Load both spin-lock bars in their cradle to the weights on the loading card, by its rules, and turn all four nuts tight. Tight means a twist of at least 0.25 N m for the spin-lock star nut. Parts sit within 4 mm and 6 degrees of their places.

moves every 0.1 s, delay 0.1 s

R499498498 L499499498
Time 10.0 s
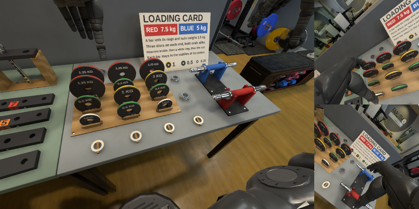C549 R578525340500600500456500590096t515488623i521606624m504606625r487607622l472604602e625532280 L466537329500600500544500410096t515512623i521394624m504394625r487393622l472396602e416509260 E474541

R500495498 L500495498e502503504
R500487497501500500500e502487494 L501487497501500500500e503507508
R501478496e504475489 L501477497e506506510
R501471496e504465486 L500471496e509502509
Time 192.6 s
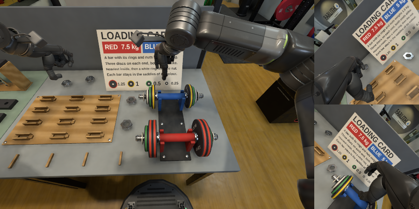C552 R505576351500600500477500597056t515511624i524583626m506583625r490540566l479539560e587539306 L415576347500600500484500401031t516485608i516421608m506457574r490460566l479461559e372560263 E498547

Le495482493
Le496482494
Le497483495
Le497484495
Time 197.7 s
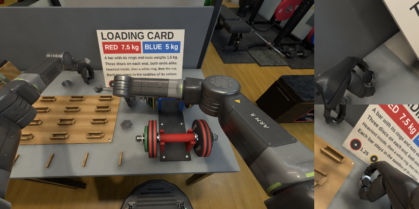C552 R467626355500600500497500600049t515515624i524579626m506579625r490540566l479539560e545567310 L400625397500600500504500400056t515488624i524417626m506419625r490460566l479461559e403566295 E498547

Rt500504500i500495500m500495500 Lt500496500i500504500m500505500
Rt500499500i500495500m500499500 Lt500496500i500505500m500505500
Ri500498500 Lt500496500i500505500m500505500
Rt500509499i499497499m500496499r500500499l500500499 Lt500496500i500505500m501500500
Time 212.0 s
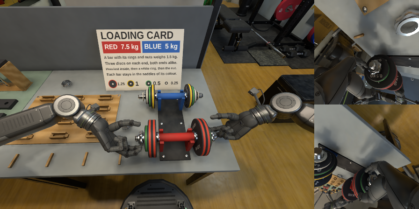C552 R551605305400500497500599490069t515506624i524588625m507593625r490541566l479539559e637556241 L484601294600500503497430571069t515493624i523406625m506412625r490460566l479461559e375573265 E498547

R501489462501500500500m499494500 L499524532498500500500i500507501
R500486464501499500500m498491500 L498519532499500500500i500508501
R499498476507499501500i497491501m499492500 L499517515493500500500i500503501m502507500
R499513489513500501500i497486501m500498500 L499516495488500500500m501509499
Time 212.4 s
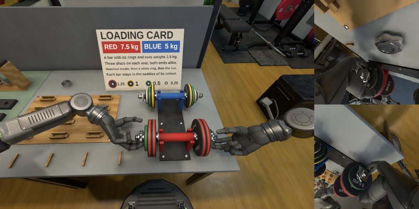C552 R551602291400500497500600494071t515506624i525597624m506587625r490541566l479539559e637541233 L484610306600499503497433574069t515494624i524413625m506407626r490460566l479461559e380578270 E498547

R500516497511500500500i498488501m500501500 L500512488489499500500m500507499
R500508499i500496500 L500505494m500501500
Ri501502500 Lm500498500
L499500500
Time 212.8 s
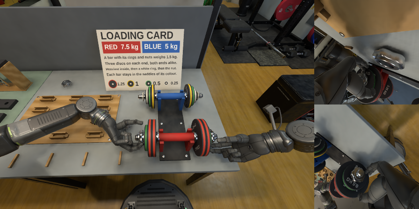C552 R551606289400500497500600506064t515506624i523584625m506587625r490541566l479539559e638541233 L484614303600499504497442582065t515494624i524413626m507414625r490460566l479461559e381580270 E498547

Lm500499500
R499501506t500506500i500495500m500495500 L499496495t500494500i500503499m500505500
R498505516 L500490485500501501500
R498506521499500500500i500495500m500495500 L500485481t500494500i500504500m500505500
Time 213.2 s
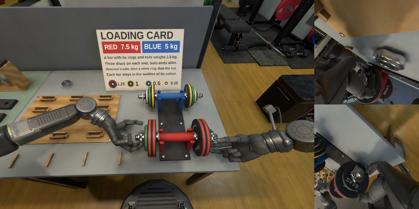C552 R551607291400500497500600505060t515509624i524584625m506585625r490541566l479539559e638544234 L484613302600499503497442582061t515491624i524415625m507415625r490460566l479461559e380579268 E498547

R499504519t500505500i500495500m500495500 L501485484t500495500i500506500m500505500
R499500513t500504500i500495500m500495500 L500490492501500500500t500496500m500505500
R499499506499500500500t500504500i500495500m500495500 L500495497t500501500i500505500m500505500
Rt500504500i500495500m500495500 L499498499502500500500i500505500m500505500
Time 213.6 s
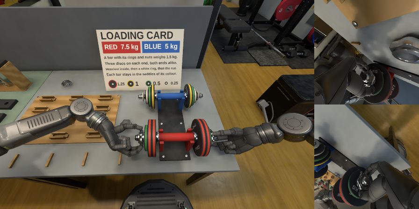C552 R551608297400500497500600504049t515514624i524578625m506578625r490541566l479539559e638550237 L485609296600501503498441581051t515487624i524421625m507422625r490460566l479461559e377577266 E498547

R500499500498500500500t501500500i500499500m501500500 Li500505500m500505500
Rt501511499i499495500m500495499r500500498l500500499 L499499500502500500500i500505500m500499500
R499499500498500500500t502523496i499489498m500489497r500500497l500500497 Lt500495500i500502500m500502500
R499499500495500500500t503531492i498484497m499484495l501500497 L499499501505500500500t501482498i499507499m499508498r500500498l500500499
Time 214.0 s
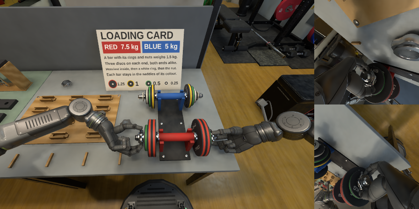C552 R551608297400500497500600502046t514516624i524577626m506577626r490541565l478540559e638550238 L484609296600501503498440580049t515488624i524425625m507424625r490460566l479461559e377577266 E498547

R500499500489500499500r500500497 L499499501511500500500t502471494i498513497m499514496r500500497l501500497
R500499500485500499500t504532491i498482496m500483495r500500497l501501498 L499500500516500500500t502469492i498516496m499515495e495492496
R500500500483500499500t506531492l500500498 L499500500517500500500t501469492i499518496m500516495r500500497
R500500499482500500500t509531492m499482495r500500497l500500498 L499500500517500501500t499469492r500500497l500500498
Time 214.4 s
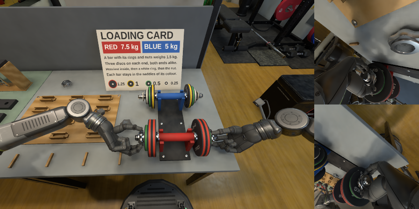C552 R551608298400500497501599485043t509518624i525575625m507577625r490541561l479540555e638554240 L485608296600500503498427568044t519484624i523425625m505426625r490460562l479461556e376574265 E498547

R499499499482500500500t512531492l500500498 L499500501518500501500t496469492l500500498
R499499499481499500500t514532491r500501497l500501498 L499500501518500501500t494469492r500500497l500499498
R499499499481499500500 L499500501518500500500
R500499499485500500500t517532491r500501498l500501498 L499500501515500500500t491469492r500499497l500499498
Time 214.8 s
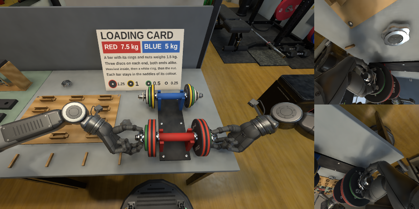C552 R551608298400500497501594466043t506518624i526575625m507577626r490541558l479540553e637560243 L485608296600500503499415553043t522484624i524425625m504427625r490460559l479460554e374573262 E498547

R500499499491500500500 L499500502510500500500
Rt515532491m499481494r499501498l500501499 Lt489469491l500499498
Lt488469491r499499499
R499498497
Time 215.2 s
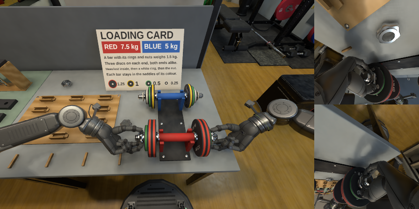C552 R551608298400500497501590457043t513518624i526574625m507578626r490542556l478542551e636562244 L484608296600500503499410544042t521483624i524426625m504426625r490459557l478458552e373572261 E498547

Lt487469491m502515495r499499499
hold
Lt486470491r500498499l500500499
L499498498
hold
Rt513532490r500501500 Lt486469491
L500498498502500500500
Lt485469490
R500498497499500500500t510524494i497488497m498485495 L499498498501500500500t493477495i499512498m501512497
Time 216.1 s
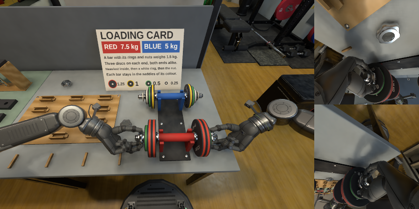C552 R551608298400500497501590457043t515518624i526574625m507578626r490543556l478542551e636562244 L484608296600500503499411545043t518484624i524426625m505426625r490457556l478458551e373572261 E498547

R500498497505500500500t503508499i499496499m499495499 L499498498495500500500t496492499i500504499m501504499
R501498497510500500500t499499500i500501500m501500500 L498498498490500500500t501500500i500499500m500499500
R501498498508500500500t499499500i500501500m501501500 L498498499492500499500t501501500
R501499498504500500500t498498500i500501500m500502500 Lt501502500i499499500m499499500
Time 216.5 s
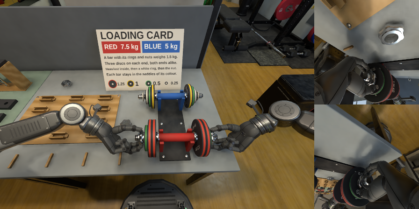C552 R551608298400500497501594466047t515516624i526577625m508580626r490543556l478542551e637559242 L484608296600500503499416553047t519485624i525423625m506423625r490457556l478458551e374573262 E498547

Rt499498500i500501500m500502500 L499499499500500500500t500502500i499499500m500499500
Rt499494500i499505500m500505500r500499501l500499501 Lt499505500i499495500m500495500r500501501l500501501
Rt500490500i499511500m499509500r500499502l500500503 Lt498509500i500489500m500490500r500501502
Rt500491500i498511500m499509500r500497504l501498505 Lt497508500i500488500m500490500r500502506l500501504
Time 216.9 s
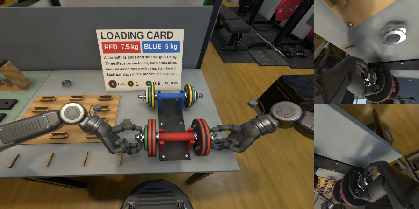C552 R551608297400500497501594467058t514510624i526582625m507585626r490542557l478541552e637559242 L484608296600500503499415553058t519490625i524418626m506418626r490458557l478459551e374573262 E498547

Ri498506500m499504499r500498506l500499503 Lt497505500i500494500r500501504
Rr500500504l501498505 Lm501498500r500501506l501501506
Rt501500500r500500503 L500501501t498500500r500501505
Rr500500502 Ll501501504
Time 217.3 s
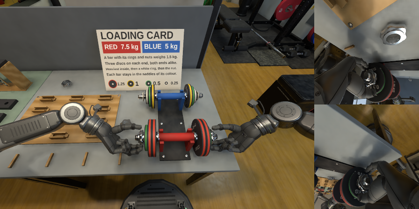C552 R551608297400500497501594467069t515505624i524588625m506589625r490540563l479539558e637559242 L484608296600500503499415553069t515495625i524411626m506412626r490460564l478461558e374573262 E498547

Rr500500502l500500502
Rr500500502 Lr500500501
L499499500
hold
R502499500 L495499500
R508498501 L489499500
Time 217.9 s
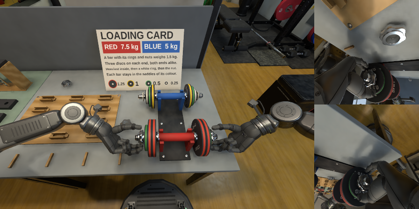C552 R551608297400500497501594467068t515505624i524588625m506589625r490540566l478539560e637558242 L484608296600500503499415553068t515495625i524411626m506412626r490460566l479461559e374573262 E498547

R516495503503498498500 L480498502504502502500
R523489505508497495500 L470495505509504506500
R523482510514494491500 L465491510515506510500
R517474514519492487500 L465488515521508514500
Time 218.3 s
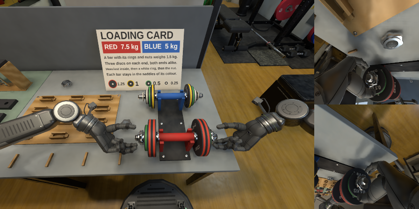C552 R558606299400504495506596473068t515505624i524588625m506589625r490540566l478539560e638553240 L475607297600505500505412547068t515495625i524411626m506412626r490460566l479461559e370568257 E498547

R507469519523490484500 L469486519525511517500
R498468522525490483500 L472484521526512518500
R489469524526490483500 L473483523527511518500
R484471524525490483500e496518523 L474483523527511518500
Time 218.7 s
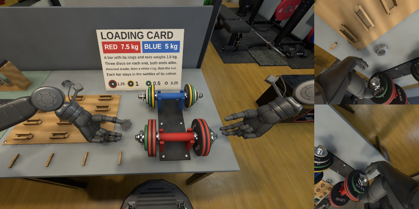C552 R561595306405529487528596507068t515505624i524588625m506589625r490540566l478539560e637554242 L463603305595529491530406513068t515495625i524411626m506412626r490460566l479461559e369561257 E498547

R480474522525490483500e493519530 L474482522527511518500
R476476521526490483500 L474482522527511518500
R473479519526489483500 L475483522527512518500
R471480518525488483500 L476483522526513518500
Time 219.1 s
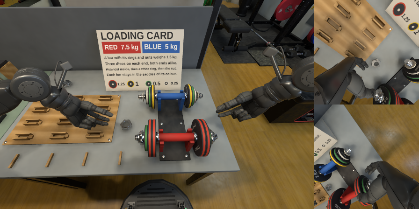C552 R553587315417554489545578543068t515505624i524588625m506589625r490540566l478539560e633562256 L452597314583555493551419473068t515495625i524411626m506412626r490460566l479461559e368557256 E498547

R470483516522487484500 L476483522524514517500
R469484514520484484500 L475484522521517517500
R467486512517480484500 L476483523517522517500
R466487511514477483500 L477483524514525517500e501492505
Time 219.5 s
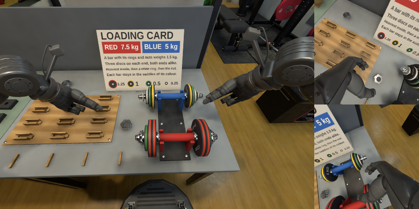C552 R541580322436576492546546575068t515505624i524588625m506589625r490540566l478539560e624567275 L440591324564576496556449435068t515495625i524411626m506412626r490460566l479461559e367555255 E498547

R465489509512476483500e465494546 L477483524512527517500
R464490507511475483500e464489542 L477484524511527517500
R463491503511475483500e467481536 L477483523511528518500
R463494501511475483500e467476532 L478484522511528518500
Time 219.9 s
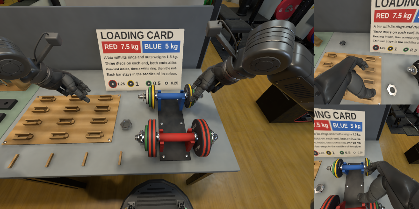C552 R527577325459591487526525593068t515505624i524588625m506589625r490540566l478539560e610563292 L430585333542590489537472411068t515495625i524411626m506412626r490460566l479461559e369552257 E498547

R462495498511475482500e466474530 L478483522512528518500
R461496496511474483500e465471526 L478484521512528518500
R464497494511476484500e467472521 L478485520511526517500
R467498493510478485500 L479485519510525516500
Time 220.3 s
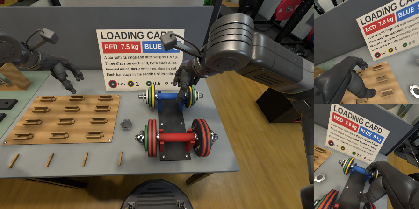C552 R513576324486599492495507600068t515505624i524588625m506589625r490540566l478539560e597552303 L420580342515599493505492400068t515495625i524411626m506412626r490460566l479461559e369550259 E498547

R474499493508482488500 L484487515508520513500
R481499495505488492500 L489491510506514509500
R491499497503494496500 L495495505504508505500
hold
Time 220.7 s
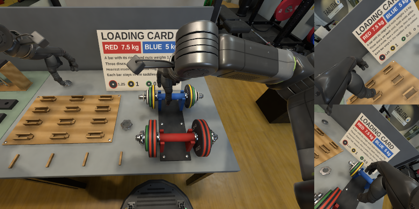C552 R506576323500600499478501598068t515505624i524588625m506589625r490540566l478539560e588548307 L415577347502600499485499401068t515495625i524411626m506412626r490460566l479461559e370550260 E498547

hold
R501499499
hold
L500499499
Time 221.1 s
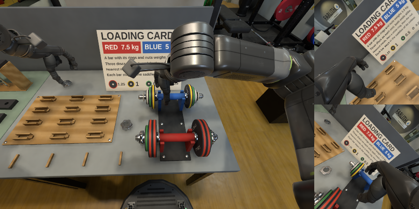C552 R505576323500600500477500597068t515505624i524588625m506589625r490540566l478539560e587548307 L414577348501600500483500401068t515495625i524411626m506412626r490460566l479461559e370550260 E498547

hold
hold
R502499498
hold
hold
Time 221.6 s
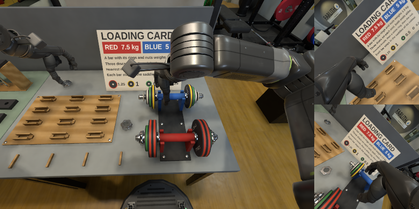C552 R505576322500600500477500597068t515505624i524588625m506589625r490540566l478539560e587548307 L414577348501600500483500401068t515495625i524411626m506412626r490460566l479461559e370550259 E498547

hold
B502503500
B509513500
B516523500
B519527500
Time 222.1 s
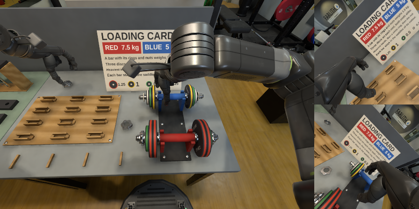C551 R505576323500600500477500597068t515505624i524588625m506589625r490540566l478539560e585548309 L414576348500600501483501401068t515495625i524411626m506412626r490460566l479461559e368550261 E498547

R495500503 B513519500
hold
hold
hold
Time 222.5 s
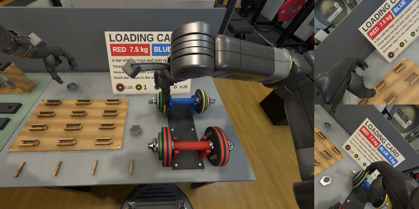C552 R507576322501600499477501597068t515505624i524588625m506589625r490540566l478539560e590548306 L415577347501600500483500401068t515495625i524411626m506412626r490460566l479461559e371550258 E498547

hold
hold
hold
R499500500500499500500
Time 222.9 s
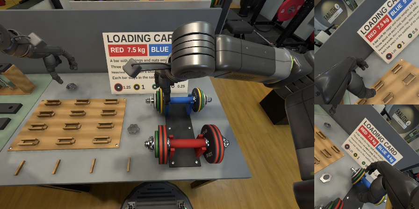C552 R505576323500600500477500597068t515505624i524588625m506589625r490540566l478539560e587548307 L414577348501600500483500401068t515495625i524411626m506412626r490460566l479461559e369550260 E498547

hold
hold
hold
hold
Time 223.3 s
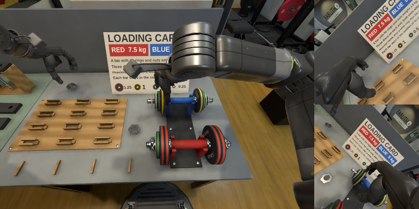C552 R506576322500600500476500597068t515505624i524588625m506589625r490540566l478539560e588548307 L414577348501600500483500401068t515495625i524411626m506412626r490460566l479461559e370550260 E498547

Re501493499
Re504482497
Re507473495
Re506471494
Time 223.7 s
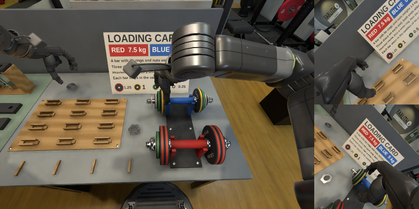C552 R505576322500600500477500597068t515505624i524588625m506589625r490540566l478539560e589542306 L414577348501600500483500401068t515495625i524411626m506412626r490460566l479461559e370550259 E498547

Re504473494
hold
Re500492498
hold
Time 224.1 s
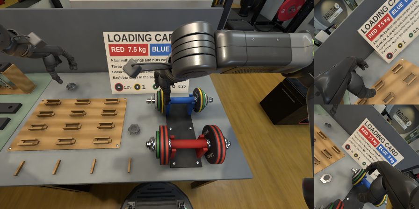C552 R505576322500600500477500597068t515505624i524588625m506589625r490540566l478539560e591535304 L414576347501600500483500401068t515495625i524411626m506412626r490460566l479461559e370550260 E498547

hold
hold
R497502498500501500500 L497501502500499500500
R492507496500503500500 L492504507500497500500
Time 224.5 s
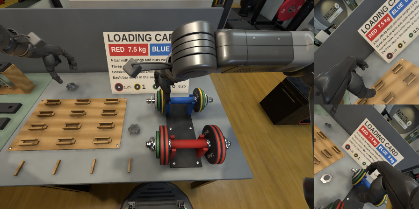C552 R505577322500600500477501597068t515505624i524588625m506589625r490540566l478539560e590534304 L413577348501600500484500401068t515495625i524411626m506412626r490460566l479461559e370550260 E498547

R483517494500507500500 L484510516500495500500
R476526492500510500500 L477517523500493500500
R469536490501512500500 L470525529500491500500
R465541489501514500500 L467532532500489501500
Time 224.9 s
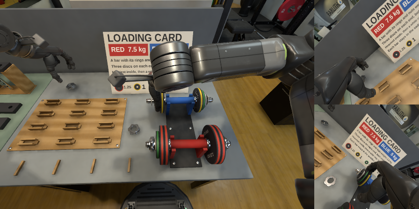C552 R494588319500600500491500600068t515505624i524588625m506589625r490540566l478539560e577538310 L403585358501600499494499400068t515495625i524411626m506412626r490460566l479461559e371552262 E498547

R463545488501515500500e441521512 L466535533501488501500
R464545488500515501500e444524507 L466535533501488501500
R468541489500513501500e450525503 L465535533501488501500
R473535490500511501500 L467536532501489501500
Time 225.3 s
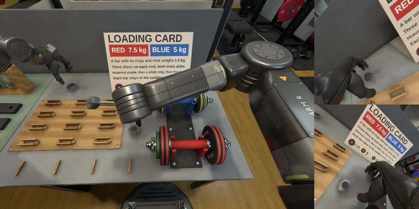C552 R482604315500600500509500600068t515505624i524588625m506589625r490540566l478539560e556548313 L391598370501600500509499400068t515495625i524411626m506412626r490460566l479461559e376557269 E498547

R480524493501508500500 L470533530501489501500
R487515495501505500500e479518497 L473528526501491501500
R495506497e491512498 L481519518500493501500
L488511511
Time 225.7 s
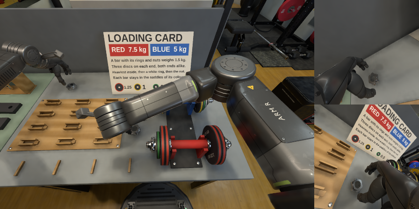C552 R476612313500600500517500599068t515505624i524588625m506589625r490540566l478539560e547555312 L380611381500600499522499402068t515495625i524411626m506412626r490460566l479461559e382561278 E498547

R501499499 L496504505501498500500
hold
hold
hold
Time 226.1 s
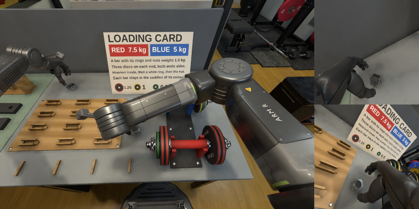C552 R476612313500600501517500599068t515505624i524588625m506589625r490540566l478539560e547555312 L379612382500600500523500403068t515495625i524411626m506412626r490460566l479461559e383562279 E498547

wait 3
L502497499
L502496499
hold
hold
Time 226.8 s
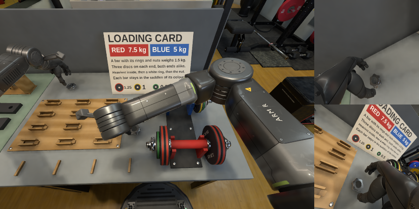C552 R476612314500600500516500599068t515505624i524588625m506589625r490540566l478539560e547555312 L379611382500600500522500403068t515495625i524411626m506412626r490460566l479461559e383561279 E498547

hold
R501506499500501500500 L501505498
R501514499e499517499 L501513498
R500525499e500534496 L500525499
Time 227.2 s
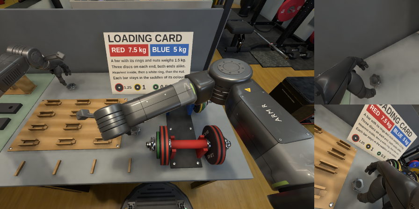C552 R476615313500600500517500598068t515505624i524588625m506589625r490540566l478539560e547557312 L379615382500600500523500403068t515495625i524411626m506412626r490460566l479461559e383562279 E498547

R500530499499500500500e502542494 L499530500
R501525499e501532494 L500526499500500501500
R501516499t500503500i500497500m500497500 L500516498t500498500i500502500m500503500
R501507499t500505500i500495500m500495500 L501506498t500496500i500504500m500505500
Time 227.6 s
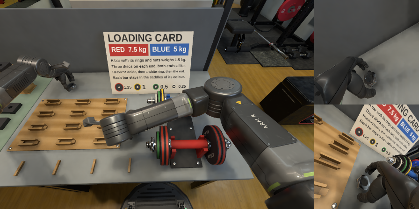C552 R476624313500600499517501598067t515506624i524588625m506588625r490540566l478539560e547569310 L379624381500600500522500403067t515494625i524412626m506412626r490460566l479461559e384566279 E498547

R501503499i500495500m500495500 L501502499t500496500i500504500m500505500
R501501499t500504500i500495500m500495500 Lt500496500i500504500m500505500
Rt500504500i500495500m500495500 L501500499t500496500i500505500m500505500
R501500499t500504500i500495500m500495500 Lt500496500m500505500
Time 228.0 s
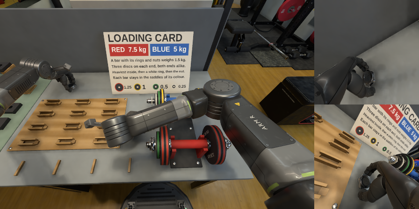C552 R476625313500600499517501598054t515512624i524580625m506581625r490540566l478539560e547570310 L379625381500600500523500403055t515489625i524418626m506420626r490460566l479461559e385567280 E498547

Rt500504500i500495500m500495500 Lt500496500i500505500m500505500
Rt500504500i500495500m500495500 Lt500496500i500505500m500506500
Rt500504500i500495500m500495500 Lt500496500i500505500m500501500
Rt499500500i500499500m500500501 Lt500501500i500505500
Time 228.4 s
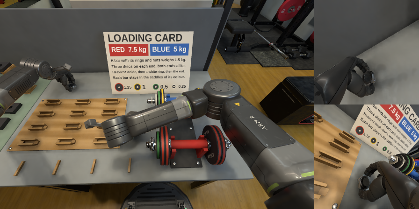C552 R476625313500600499517500598047t515514625i524576626m506576625r490540566l478539560e547570310 L379625381500600500523500403048t515486625i524423626m506423626r490460566l479461559e385567280 E498547

Rt500509499i500497499m500497499r500500499l501500499 Lt500500499i500501500m500502500
Rt501519497i499493499m500493498r500500497l501500497 Lt500491499i500504499m500506498r500500499l500500499
Rt502524495i499490498m500490497 Lt501481497i499507498m500510497r500500497l500500497
Ri499489498m500490497r500500497l501500497 Lt502475496i499511498m500511497l501500497
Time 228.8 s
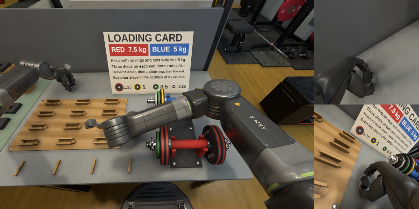C552 R476625313500600499517501598044t515516624i524575625m506576625r490540563l479539557e547570310 L379625381500600500523500403046t515486624i524425625m506425625r490460565l478461558e385567279 E498547

Rt502524495i499487498m500487497r500500497l501500497 Lr500500497
Lt502476495i499512498m499512497r500500497l501499498
R501495500500501501500r500500497l500500498 L502495499500499499500l501499498
R501489500r500501497l500500498 L504490498499499499500r500500497l500500498
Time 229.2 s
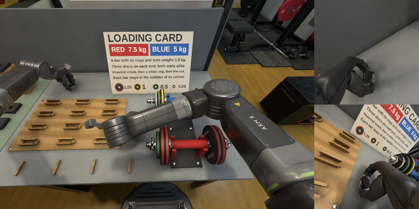C552 R476625313500600499518501598044t516516624i524575625m507576625r490540560l479539555e547570310 L379625381500600500523500403044t515484624i524425625m506425625r490460561l479460555e385567279 E498547

R504476500499502504500e507482505 L510482495497497496500l500500498
R509462500497503508500r500501498l500501498e517473507 L520475489494493491500r500499497l500500498e497486500
R516449503495505513500e532478506 L533472483491489486500
R525445505493506516500 L545476478487487482500r500499498l500499498
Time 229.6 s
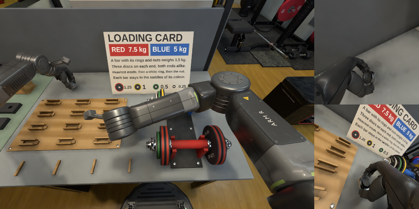C552 R478612314490599496521506597044t516516624i524575625m507576626r490541557l479540552e554563312 L386617378511599493531490405044t515484624i524425625m506425625r490459558l479460553e383563279 E498547

R536446508492507519500r499501499l500501499 L553483475485485479500
R544451510491508520500 L556487474484484477500
R551458511491508520500 L558491472483483476500r499499499l500499499
R557466512491508519500m499487496r500502499l500501499 L558493471483483476500
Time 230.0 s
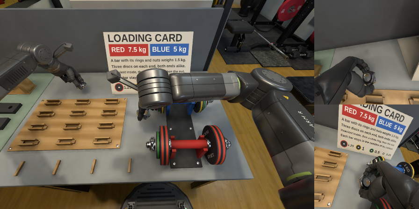C552 R493593317463592487527524593043t516516624i524574625m507576626r490542556l478541551e580562309 L408612367543588479542460419044t515484624i524425625m506425625r490459557l478459551e383562279 E498547

R561473513491508519500e579505464 L558495472484483477500e500505498
R564478514491508520500e578505453 L558496472484483477500e499507497
R565483514492508520500 L559497472483484477500e499509496
R567488515492508520500 L560498472483484476500e499513495
